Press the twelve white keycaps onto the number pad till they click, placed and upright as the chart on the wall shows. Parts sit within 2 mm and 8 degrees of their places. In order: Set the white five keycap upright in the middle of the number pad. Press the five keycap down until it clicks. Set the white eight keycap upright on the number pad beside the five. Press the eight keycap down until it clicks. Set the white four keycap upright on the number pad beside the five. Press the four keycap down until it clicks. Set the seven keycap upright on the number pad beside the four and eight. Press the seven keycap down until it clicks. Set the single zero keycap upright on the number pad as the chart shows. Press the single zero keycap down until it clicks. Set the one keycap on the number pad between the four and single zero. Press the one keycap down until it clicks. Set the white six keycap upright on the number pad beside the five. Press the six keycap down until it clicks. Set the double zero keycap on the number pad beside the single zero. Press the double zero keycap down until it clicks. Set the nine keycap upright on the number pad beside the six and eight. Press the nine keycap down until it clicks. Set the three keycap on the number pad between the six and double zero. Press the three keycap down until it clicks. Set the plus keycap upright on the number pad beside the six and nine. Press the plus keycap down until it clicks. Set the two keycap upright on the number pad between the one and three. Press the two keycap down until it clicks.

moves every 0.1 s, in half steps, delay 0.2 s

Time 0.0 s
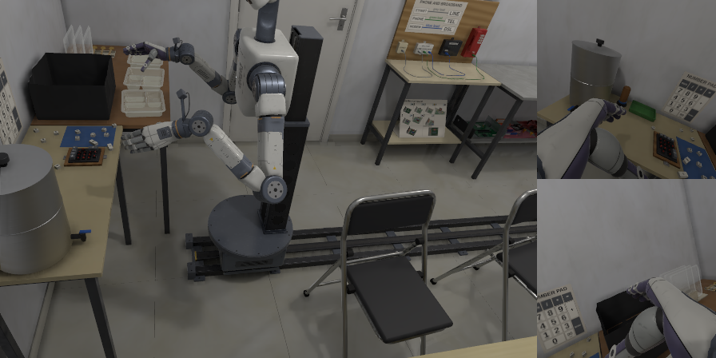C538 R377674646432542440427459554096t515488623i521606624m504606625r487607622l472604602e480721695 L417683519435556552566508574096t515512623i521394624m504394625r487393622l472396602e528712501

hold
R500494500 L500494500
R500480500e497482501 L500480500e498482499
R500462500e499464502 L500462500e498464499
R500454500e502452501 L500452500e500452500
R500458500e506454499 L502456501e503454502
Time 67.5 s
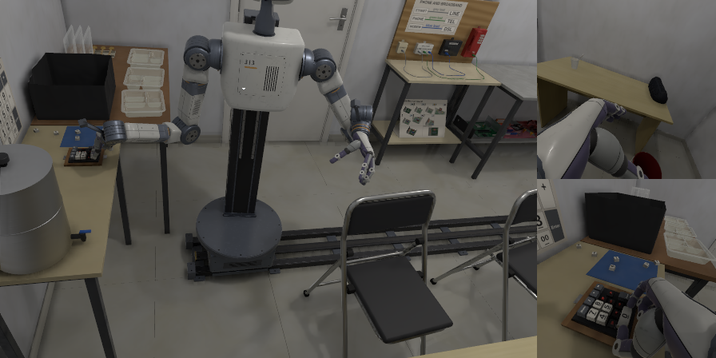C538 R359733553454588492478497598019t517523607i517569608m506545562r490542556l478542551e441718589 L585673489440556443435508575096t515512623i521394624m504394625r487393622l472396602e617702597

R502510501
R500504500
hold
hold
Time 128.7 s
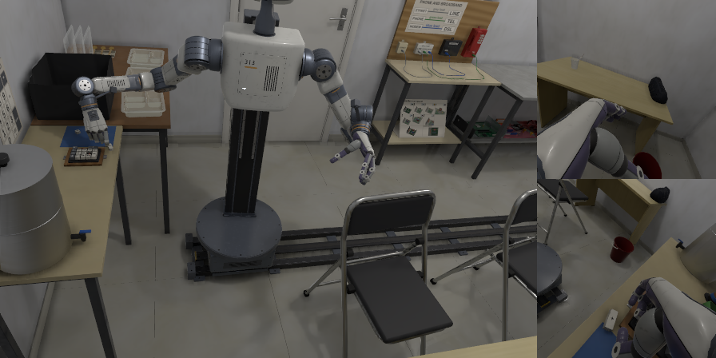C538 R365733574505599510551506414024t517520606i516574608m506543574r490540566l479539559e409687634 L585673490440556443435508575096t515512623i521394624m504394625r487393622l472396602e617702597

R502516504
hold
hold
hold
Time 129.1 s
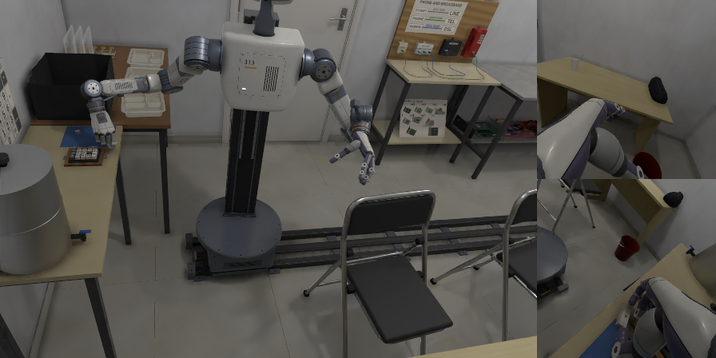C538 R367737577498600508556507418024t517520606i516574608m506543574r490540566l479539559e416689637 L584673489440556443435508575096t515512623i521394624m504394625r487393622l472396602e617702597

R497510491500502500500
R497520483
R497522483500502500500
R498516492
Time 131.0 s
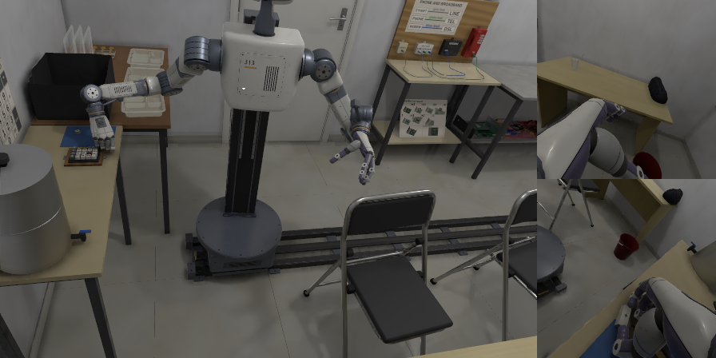C538 R366741574499600508555507417018t517523606i517569607m506543572r490540564l479539558e416691635 L585673489440556443435508575096t515512623i521394624m504394625r487393622l472396602e617702597

Rm500500497r500500497l500500498
Rm500500497r500500497l500500498
R500500500
R498494499500502500500m500500497r500501498l500501498
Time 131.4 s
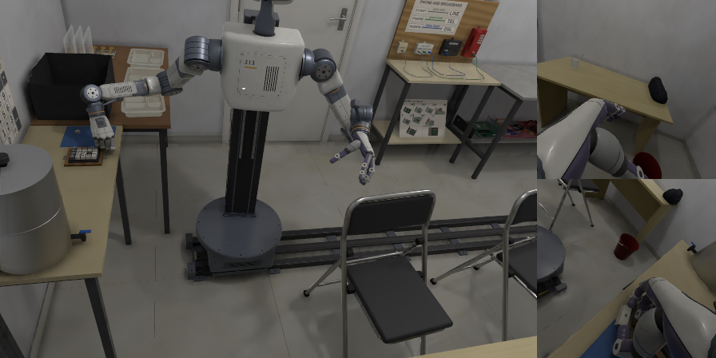C538 R366741574499600508555507417018t517524606i517569608m506543569r490540560l479539555e416691635 L585673489440556443435508575096t515512623i521394624m504394625r487393622l472396602e617702597

R498486499500504500500
R493472496499514502500
R487464494497528501500m500501498r499501499l500501499
R478460490497552501500
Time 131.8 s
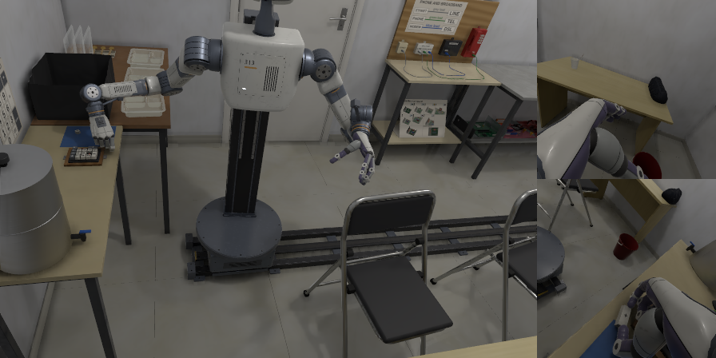C538 R366740574499600508555507417018t517523607i517569608m506543566r490540558l479539553e416690635 L585673489440556443435508575096t515512623i521394624m504394625r487393622l472396602e617702597

R471462486496570499500
R469470482496580502500m500501499r500501499l500501499
R468478484496582502500
R468484484496584502500e541536481
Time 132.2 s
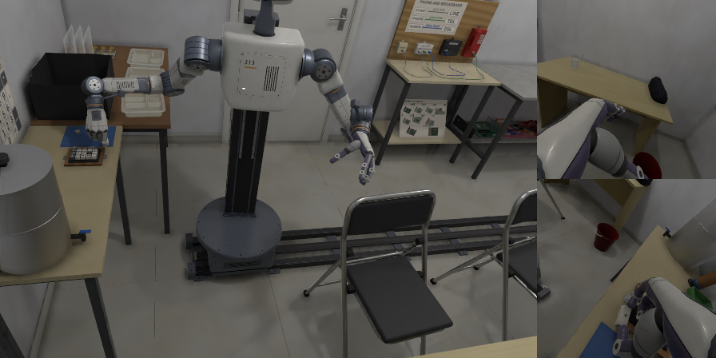C538 R362732572501600506526506404018t517524607i517569608m506544563r490541557l478541551e419692636 L585673489440556443435508575096t515512623i521394624m504394625r487393622l472396602e617702597

R468488484496584502500e539538473
R469494482498584503500e538540468
R469496482497584505500e534540460
R469500482498582506500e531544449
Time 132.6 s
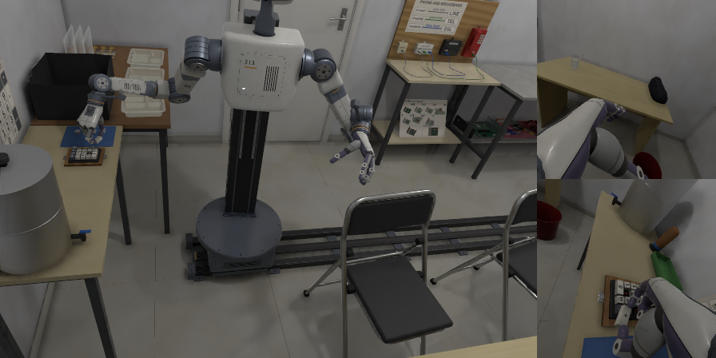C538 R356729569502600503471503404019t517524607i517569608m506545563r490542556l478541551e426698633 L585673489440556443435508575096t515512623i521394624m504394625r487393622l472396602e617702597

R470504483499584504500e527548434
R470510480499584504500
R472516481499580504500
R478520483502564504500
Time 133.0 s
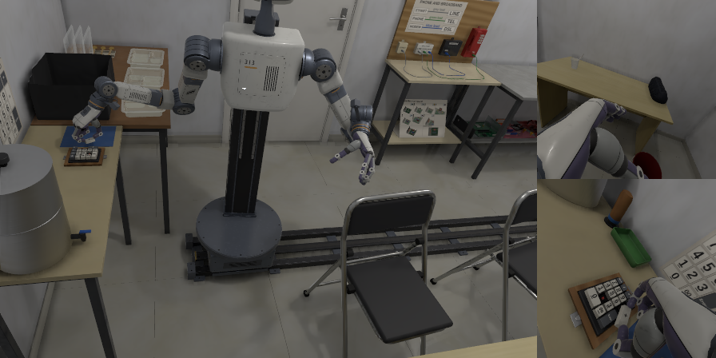C538 R350728566501600501424501435019t517524607i517569608m506545563r490542556l478541551e432706623 L585673489440556443435508575096t515512623i521394624m504394625r487393622l472396602e617702597

R486522488502544504500
R493518493503524502500
R498510499
hold
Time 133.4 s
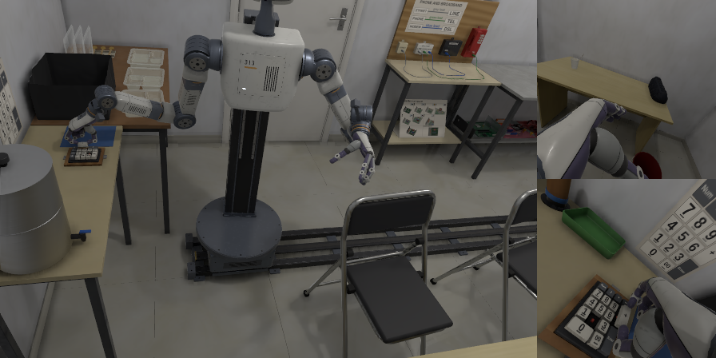C538 R345732562498600500403498475019t517524607i517569608m506545563r490542556l478541551e435713609 L584673489440556443435508575096t515512623i521394624m504394625r487393622l472396602e617702597

hold
hold
R499504502497498498500
R497510501494498498500
R496514502
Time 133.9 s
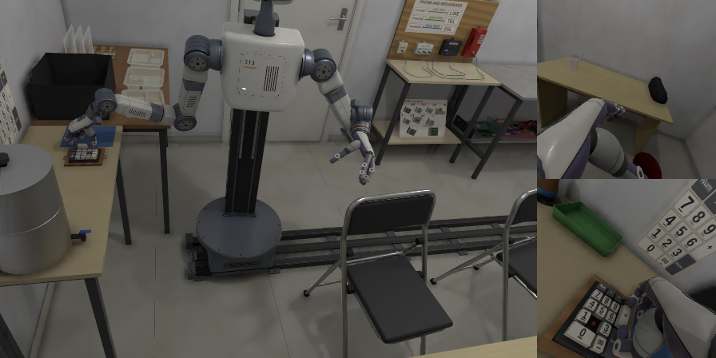C538 R345733562498600501402498479019t517524607i517569608m506545563r490542556l478541551e436714608 L585673489440556443435508575096t515512623i521394624m504394625r487393622l472396602e617702597

R500514500
R500510500
hold
hold
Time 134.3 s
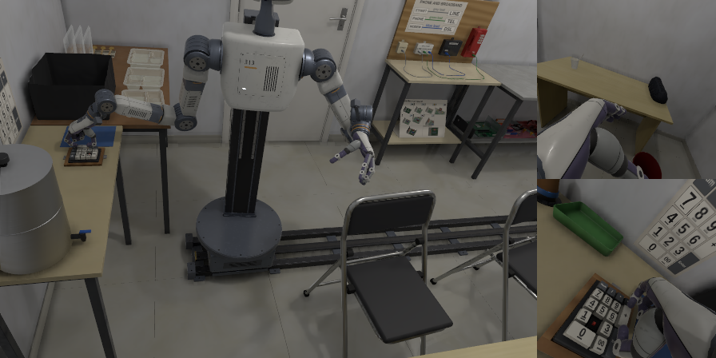C538 R344735563499600499402498478019t517524607i517569608m506545563r490542556l478541551e436714608 L585673489440556443435508575096t515512623i521394624m504394625r487393622l472396602e617702597

hold
Rt500503499i500496498
Rt500501500i500499500
Rt500498500i500502500
Rt500497500i500502500
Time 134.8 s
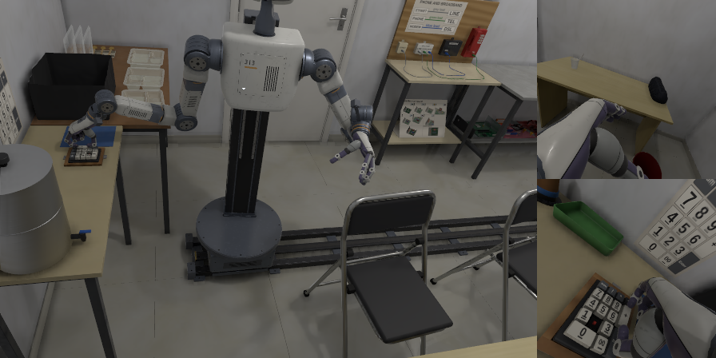C538 R345735563498600499402498478019t517524607i517569608m506545563r490542556l478541551e437714608 L585673489440556443435508575096t515512623i521394624m504394625r487393622l472396602e617702597

hold
hold
R500502500i500502501
R500498500
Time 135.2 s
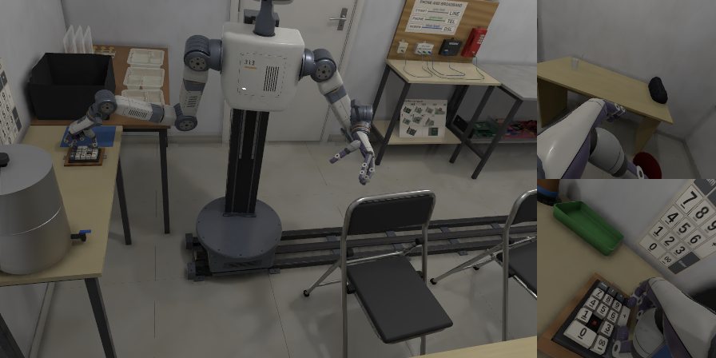C538 R344735563499600499402498478021t517522606i517570608m506545563r490542556l478541551e437714608 L585673489440556443435508575096t515512623i521394624m504394625r487393622l472396602e617702597

R500496500
Ri499502501
Rt500501500i500501500m500499503r500499502l500499501
Ri500500499m500499506l501498505
Rr500499506l500499504
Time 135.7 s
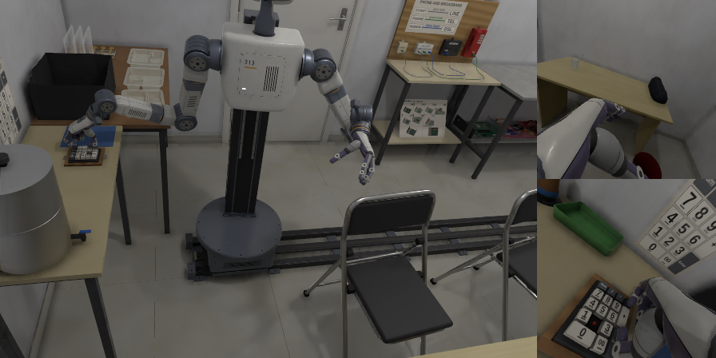C538 R344735563499600499402498478023t517521607i517572609m506545563r490542556l478541551e436714608 L584673489440556443435508575096t515512623i521394624m504394625r487393622l472396602e617702597

R500500500498500499500t500505500i500494500m500499509r500499508l501499507
R500496500492500497500i500495500
R500494500484500495500i500495500r500500504
R500496500480500494500i501495500
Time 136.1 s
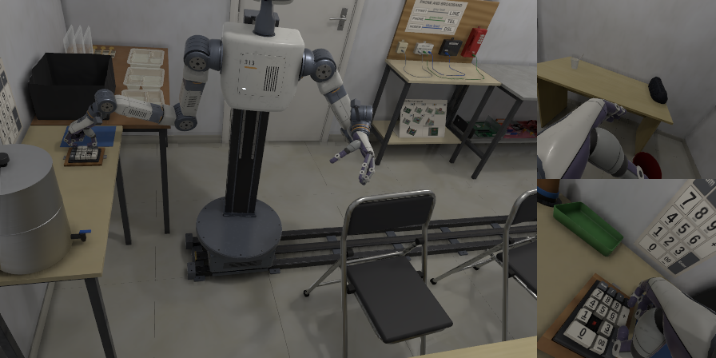C538 R345735562499600498402499478018t517524607i517569608m506543571r490540563l478539557e436714608 L585673489440556443435508575096t515512623i521394624m504394625r487393622l472396602e617702597

R500498500479500496500t501502500i501495500l500500501
R499500502479500496500t501502500i501495500
R500500500479498496500t500503500i500495500
R499500502480500494500t500504500i500495500
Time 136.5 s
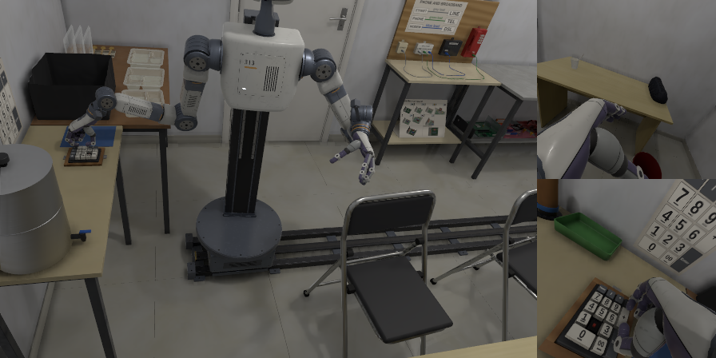C538 R345734562502599485402499478011t517527607i518563608m506543574r490540566l479539559e437714608 L585673489440556443435508575096t515512623i521394624m504394625r487393622l472396602e617702597

R500500500478500493500t500504500i500495500
R500500500478500493500t500504500
R500500500479500496500t500504500
R497500501479500496500t500504500
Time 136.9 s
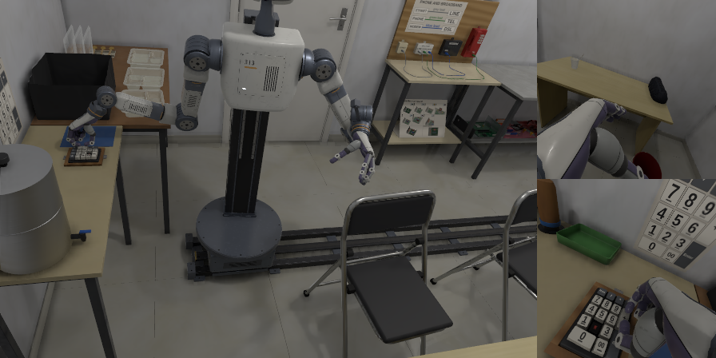C538 R345734561507595471403500478004t517532607i518557608m506543574r490540566l479539560e438714609 L585673489440556443435508575096t515512623i521394624m504394625r487393622l472396602e617702597

R497504501480500494500t500504500
R500512500
R500520500494500498500t500500499i500497499l500500499
R500522500t500501500i500499500l501500500
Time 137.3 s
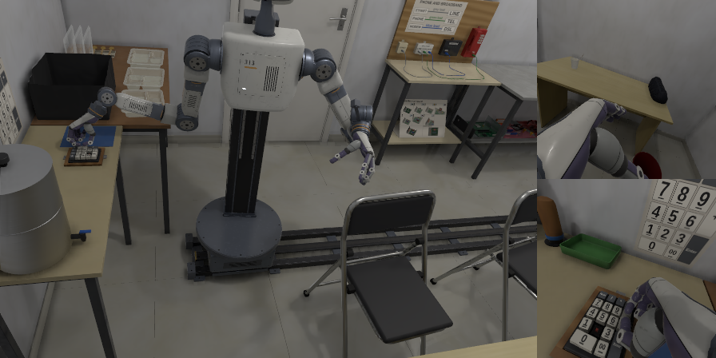C538 R345734561510590458403500478000t517536607i518557608m506543574r490540566l479539560e439714609 L585673489440556443435508575096t515512623i521394624m504394625r487393622l472396602e617702597

R500524500t500500499i500498499
R501522498t500503499i501497499m500500497r500500498l500500498
Rt500505498i501495498r500500497l500500497
Rm500500497
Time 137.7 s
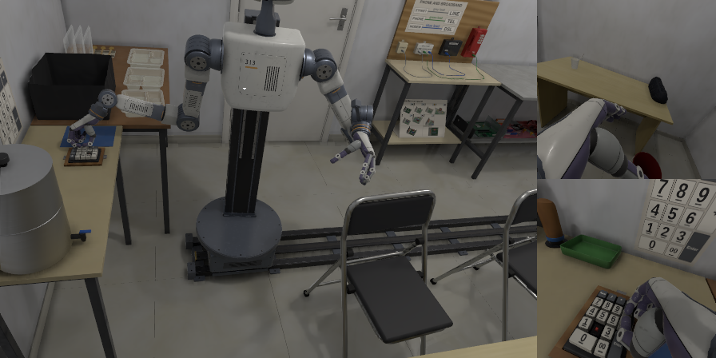C538 R344736561509590456403499478000t518537605i519555607m506543574r490540566l479539560e440714609 L585673490440556443435507575096t515512623i521394624m504394625r487393622l472396602e617702597

Rm500500497r500500497l501501497
R502518501m500500497r500500497
R502510501t499501501i500500501m500500498r500500498l500500499
R502498501t499496502i499505502m500500502r500500501l501500501
R501488503501502498500t499492502i498511503m500499503l500500502
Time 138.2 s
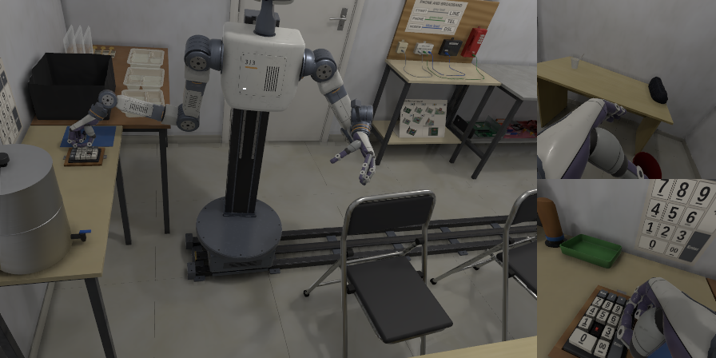C538 R344736561509590457403499478000t519540603i520552605m506543570r490540562l479540556e440714609 L585673490440556443435507575096t515512623i521394624m504394625r487393622l472396602e617702597

R498480503500508500500t499490502i498512502m500499504r500500502l500500502
R494476513500524500500t499491503m500500502r500500502
R489478524500544500500t499495501m500501502r500500502l500500502
R484482535500564500500m500501502r500500502e532518440
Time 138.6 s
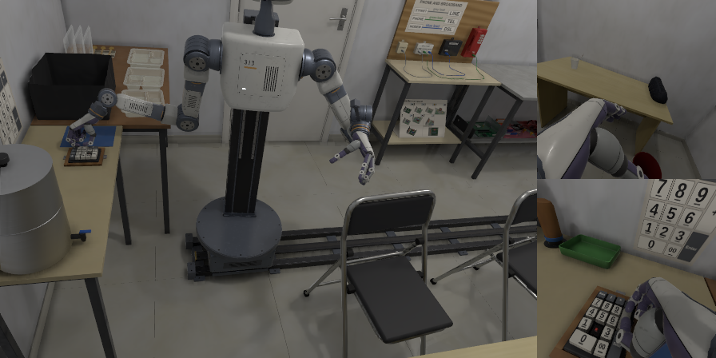C538 R344734561509590457402500480004t518533605i518561608m507542572r490540563l479540557e440714609 L584673489440556443435508575096t515512623i521394624m504394625r487393622l472396602e617702597

R480486542497578501500r500500502e534520415
R480490545497586501500l500499501
R479494546499588502500
R479496543499588502500
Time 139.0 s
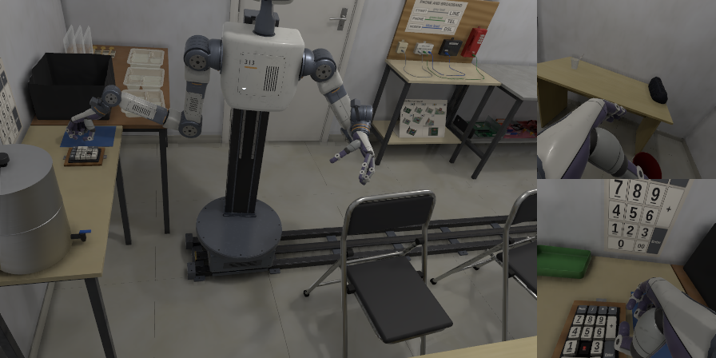C538 R341730567492589456402500518011t517529606i518565608m507543574r490540565l479540559e445717599 L585673489440556443435508575096t515512623i521394624m504394625r487393622l472396602e617702597

R476498544499588502500
R477502542500590500500
R475504541500590500500e463478392
R475506541502588501500e450472408
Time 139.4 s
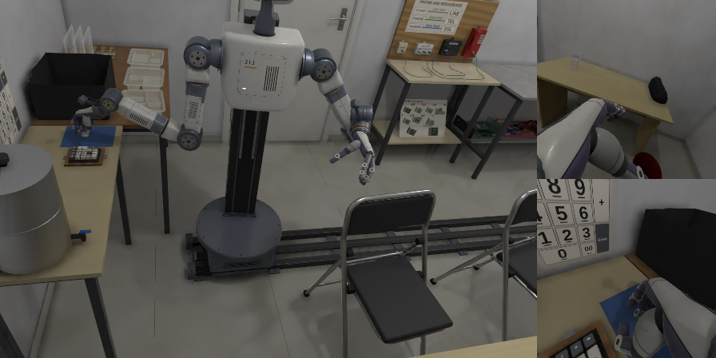C538 R336729577468588466428501569011t517529606i518565608m507543574r490540566l479539559e447718577 L585673489440556443435508575096t515512623i521394624m504394625r487393622l472396602e617702597

R473510542502588501500e437468421
R474514540502588501500e425462432
R472520539502588504500e413458450
R475524534503576502500e420462472
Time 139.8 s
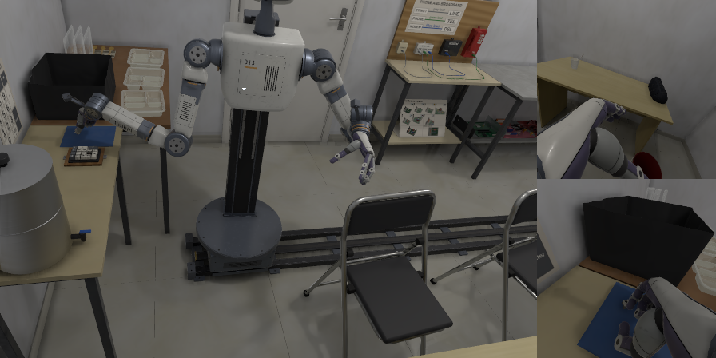C538 R331730585454588486472501596011t517529606i518565608m507543574r490540566l479539559e438713558 L585673489440556443435508575096t515512623i521394624m504394625r487393622l472396602e617702597

R482528524502552501500
R491522513500528500500
R497512505500512500500
hold
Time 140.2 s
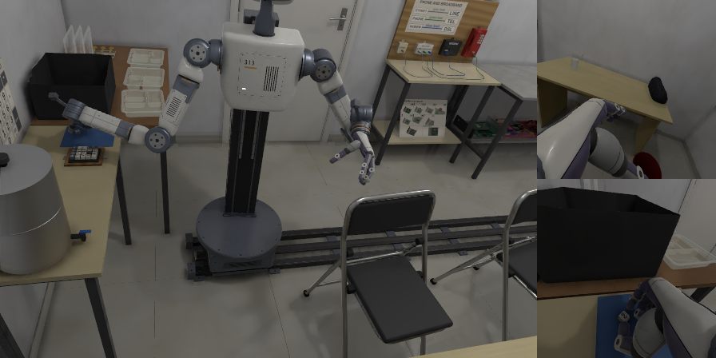C538 R326735593453587514529500596011t517529606i518565608m507543574r490540566l479539559e423707551 L584673489440556443435508576096t515512623i521394624m504394625r487393622l472396602e617702597

hold
hold
R501512506
R504522512
R504524512
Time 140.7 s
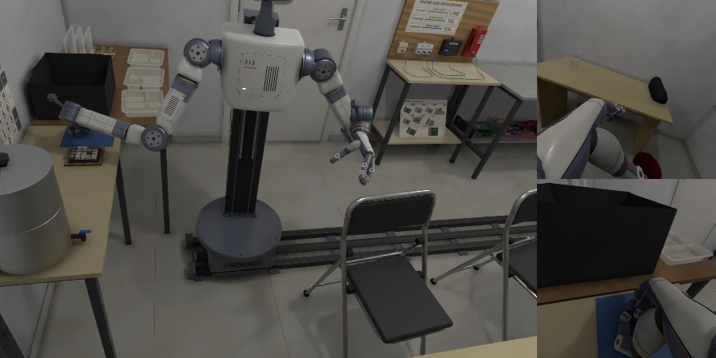C538 R326737594454587517534500594011t517529606i518565608m507543574r490540566l479539559e421706551 L585673489440556443435508575096t515512623i521394624m504394625r487393622l472396602e617702597

R501516506
hold
R500504500
hold
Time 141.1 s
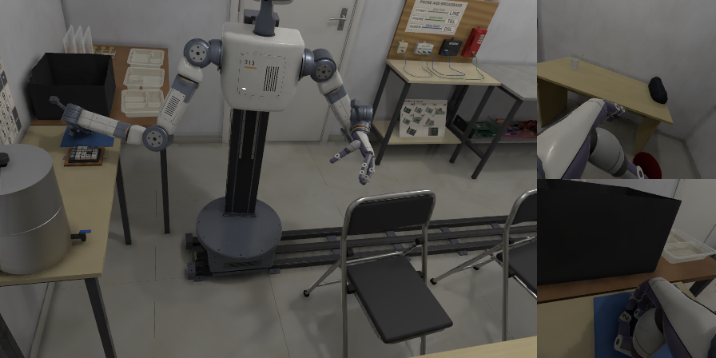C538 R326740596454587516534500594011t517529606i518565608m507543574r490540566l479539559e422707553 L585673489440556443435508575096t515512623i521394624m504394625r487393622l472396602e617702597

hold
hold
Rt500505500i500495500
hold
hold
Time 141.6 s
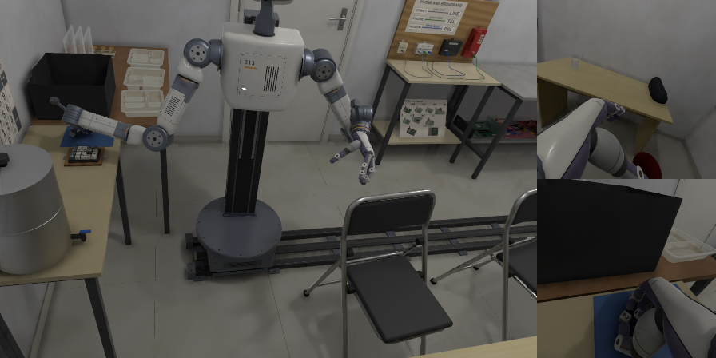C538 R326741596454587517534500594011t517529606i518565608m507543574r490540566l479539559e422707553 L585673489440556443435508575096t515512623i521394624m504394625r487393622l472396602e617702597

Ri501495500
Rt500498499i500499499
Rt501500498i501497498m500500498r500500499l500500499
Rt501504497i501496497m500500497r500500497l501500497
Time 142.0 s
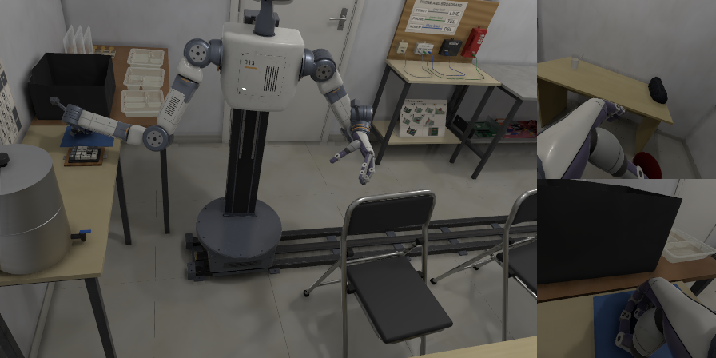C538 R326741596454587517534500594004t517532607i518560608m507543574r490540566l479539559e422707553 L585673489440556443435508575096t515512623i521394624m504394625r487393622l472396602e617702597

Rm500500497
Rt500505498i500495498m500500497r500500497
Rm500500497r500500497l501501497
Ri501494498m500500497
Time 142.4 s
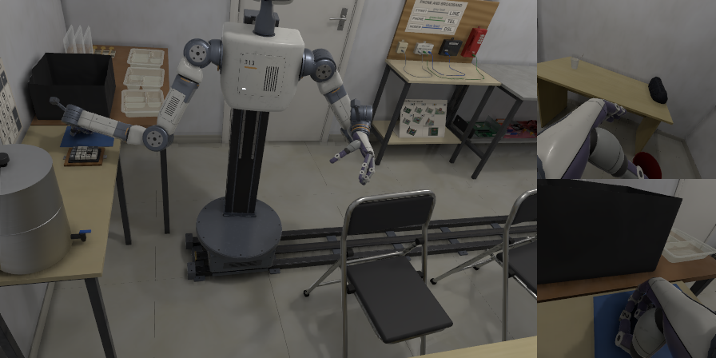C538 R326741596454587517534500594004t518533606i519560607m507543571r490540563l479539557e422707553 L585673489440556443435508575096t515512623i521394624m504394625r487393622l472396602e617702597

Rt500505498i501493497m500500497r500500497
Rm500500497r500500497l500500498
Rm500500497l500500498
R501492498500498500500m500500497r499501498
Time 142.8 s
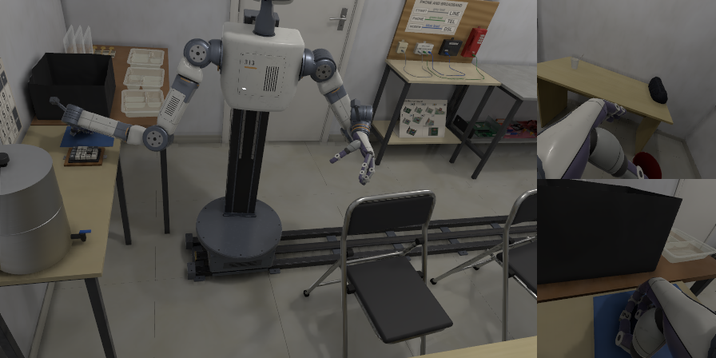C538 R326741596454587517534500594004t517533606i518560608m507543568r491540560l480540554e422707553 L585673489440556443435508575096t515512623i521394624m504394625r487393622l472396602e617702597

R502484497500492500500
R507474493500474500500m500501498r499501499l500501499
R513470487500454500500
R518468480500434500500
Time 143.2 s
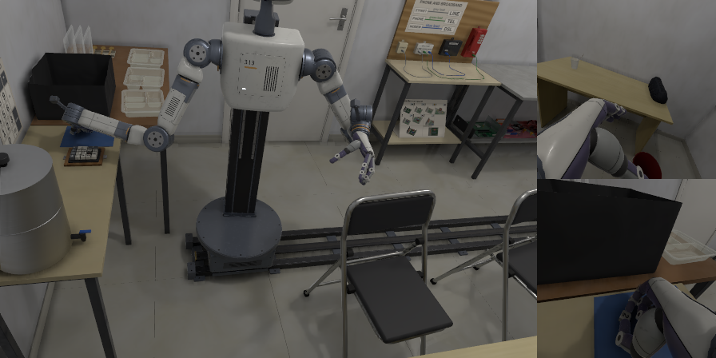C538 R326739595453587515530500595004t517533606i518560608m507544564r490540558l479540552e423707553 L584673489440556443435508575096t515512623i521394624m504394625r487393622l472396602e617702597

R520472477500422500500m500501499r500501499l500501499e577536543
R519478474502416501500e574538565
R519482474501414503500e564534585
R518486473499414502500r500502499e551530601
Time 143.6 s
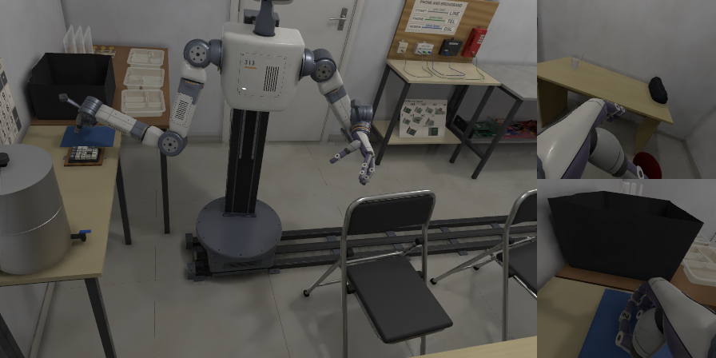C538 R330733591452587493486500599005t517533606i518560608m507545563r490541557l478541551e435712557 L585673489440556443435508575096t515512623i521394624m504394625r487393622l472396602e617702597

R516488475500414500500e537522615
R518492473500414500500e525512626
R518492473500414500500e513502633
R516494472497414501500
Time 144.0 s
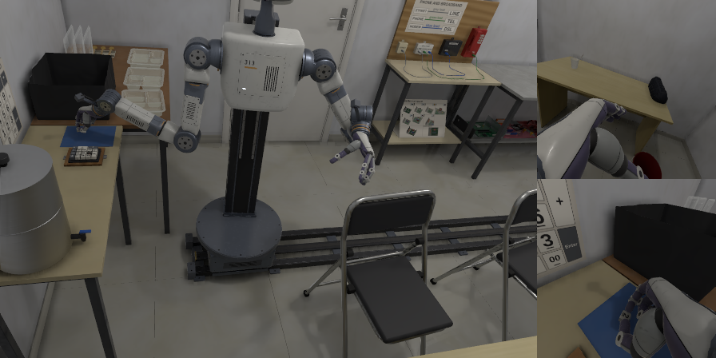C538 R333730584463587468434499575005t517533607i518560608m507545563r490543556l478542551e445718575 L585673489440556443435507575096t515512623i521394624m504394625r487393622l472396602e617702597

R514494471497414501500
R515496469497414501500
R515496469498414499500
R515498469498414499500e447462588
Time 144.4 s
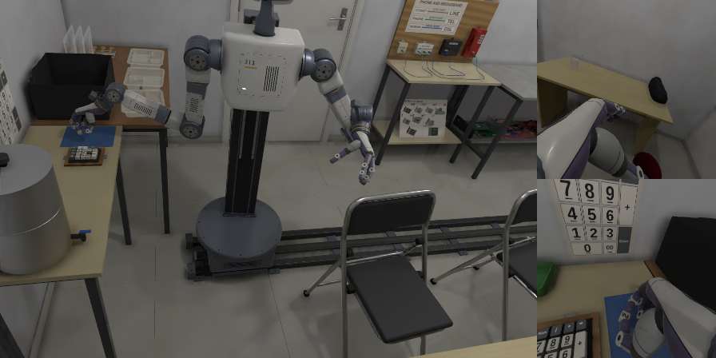C538 R338729578486587453404499527005t517533607i518559608m507545563r490543556l478542551e446717600 L585673489440556443435507575096t515512623i521394624m504394625r487393622l472396602e617702597

R515498469498414499500e437462564
R515500467498414499500
R514500464498414499500
R514500464498414499500
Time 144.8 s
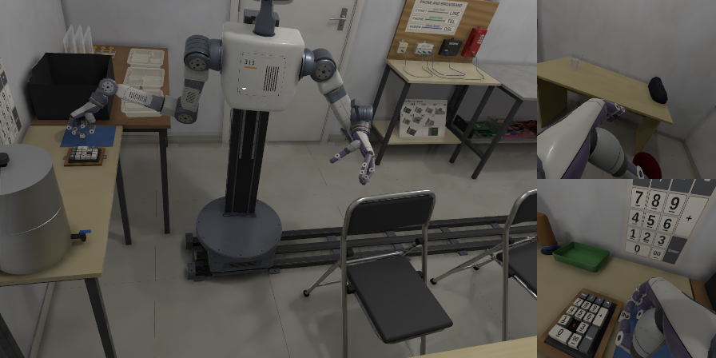C538 R342729572514587453405499469005t517533607i518559608m507545563r490543556l478542551e437710617 L585673489440556443435508576096t515512623i521394624m504394625r487393622l472396602e617702597

R516502465498414499500
R517502463498414499500
R517504463500414500500
R518504462500414500500
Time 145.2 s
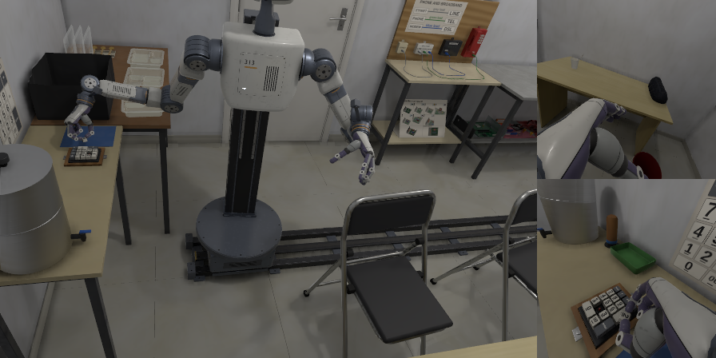C538 R346729566535587465432498427005t517533607i518559608m507545563r490543556l478542551e421703622 L585673489440556443435508575096t515512623i521394624m504394625r487393622l472396602e617702597

R520506463500416500500
R522508462498416499500
R521510464498418499500e419444456
R518516469500430500500e429442466
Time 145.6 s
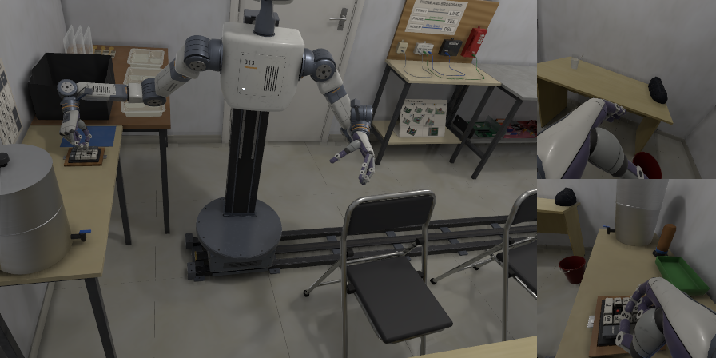C538 R351730559549587494490498400005t517533607i518559608m507545563r490543556l478542551e403694617 L584673489440556443435508575096t515512623i521394624m504394625r487393622l472396602e617702597

R513520477500446500500e445450471
R508516488500468500500e471474479
Re489490491
hold
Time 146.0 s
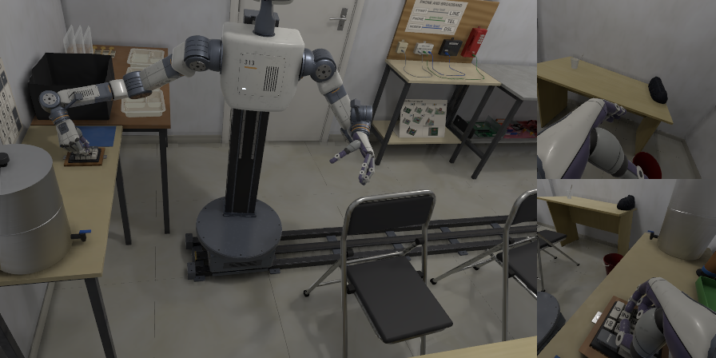C538 R354733554548587515534498406005t517533607i518559608m507545563r490543556l478542551e390684609 L584673489440556443435508575096t515512623i521394624m504394625r487393622l472396602e617702597

hold
R501504498499508502500
R502508497499512502500
R501510498
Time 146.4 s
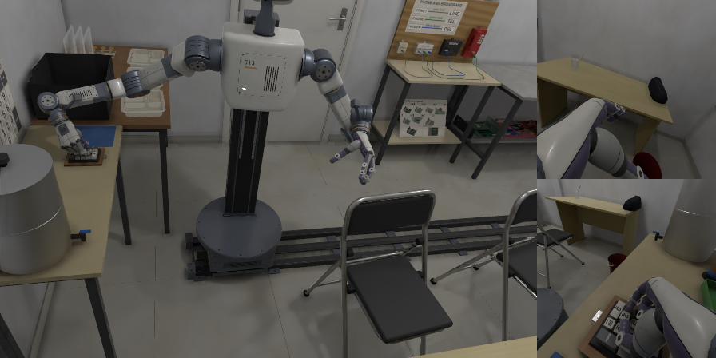C538 R354733554547587516537498407005t517533607i518559608m507545563r490543556l478542551e388683608 L585673489440556443435508575096t515512623i521394624m504394625r487393622l472396602e617702597

R500508500500504500500
hold
hold
Rt500504498i501495498
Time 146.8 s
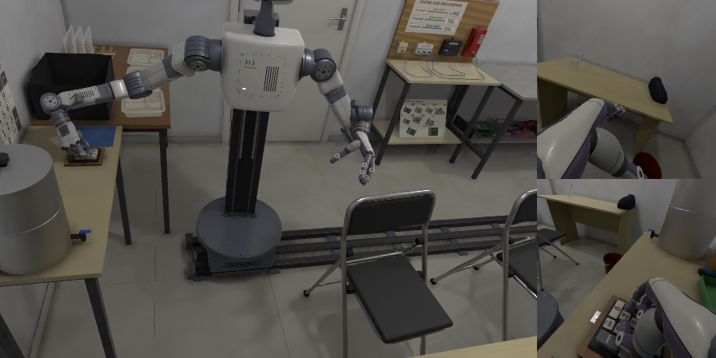C538 R354735553547587513532497405005t517532607i518559608m507545563r490543556l478542551e390684609 L585673489440556443435508575096t515512623i521394624m504394625r487393622l472396602e617702597

Rt500501499i500498499
Rt500499500i500501500
R500498500t500498500
R500496500i500501500
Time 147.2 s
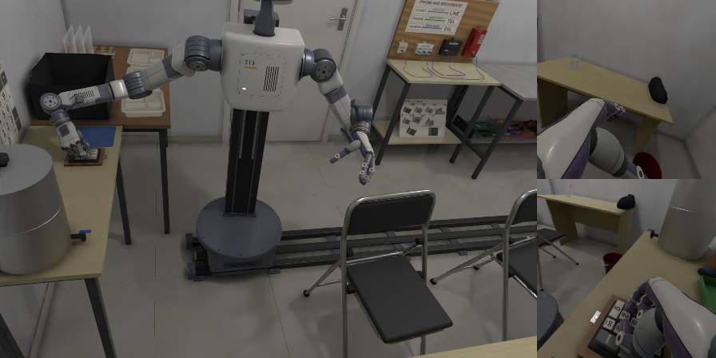C538 R354735554547587513531498405005t517533606i518560608m507545563r490543556l478542551e390684609 L585673489440556443435508575096t515512623i521394624m504394625r487393622l472396602e617702597

R500494500
Rt500501500i500502500m500499505r500498504l500498504
Rm500498507r500499503l500499503
Ri500501500m500499508r500498507l501498506
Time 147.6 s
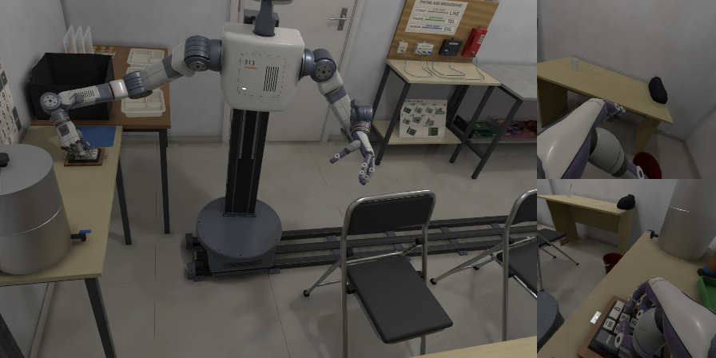C538 R354734554547587513531498405007t517531606i518561608m507545563r490543556l478542551e390684609 L585673489440556443435508575096t515512623i521394624m504394625r487393622l472396602e617702597

Rm500500506r500500504
R500502500t500499500i500501500m500500504r500500504l500500503
R500508500504500501500m500500503r500500502l500500502
Rr500500502l500500502
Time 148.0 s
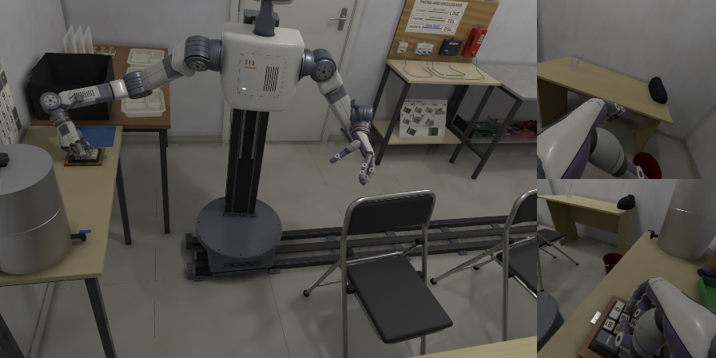C538 R354734554547587513531497405006t517532606i518562608m507544572r490541563l479539557e390684609 L585673489440556443435508575096t515512623i521394624m504394625r487393622l472396602e617702597

R501506498503500502500
Rr500499501
R500502500r500499501
Ri499501500
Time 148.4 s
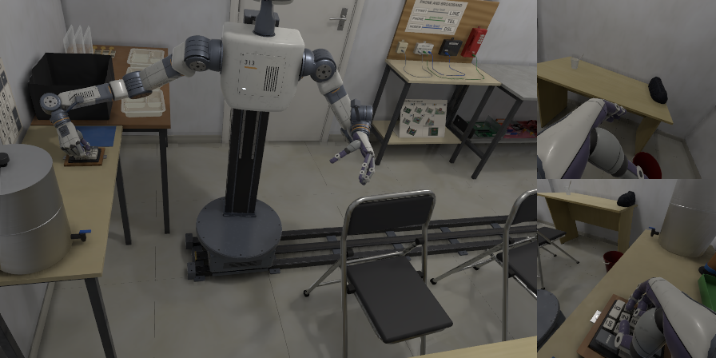C538 R354735554547587515531500405007t518531606i518563608m507544574r490541565l478539559e389684609 L585673489440556443435508575096t515512623i521394624m504394625r487393622l472396602e617702597

Rt500505500i500495500r500500501
hold
hold
Rt500498500i501495500
Rt500500499i501498499
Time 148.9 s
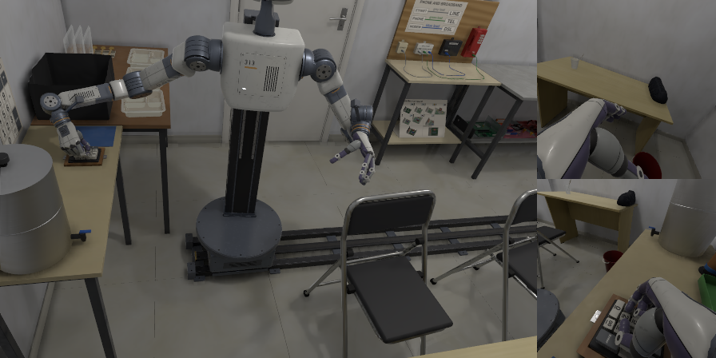C538 R354735554546587515531500405004t518533607i518560608m507544574r490540566l478539559e389684609 L585673489440556443435508575096t515512623i521394624m504394625r487393622l472396602e617702597

Rt500503498i501496498m500500498r500500498l501500498
Rt500507497i501496497m500500497r500500497
R502502501500508500500l501500497
R500502500500516500500t500507497i501494497m500500497r500500497
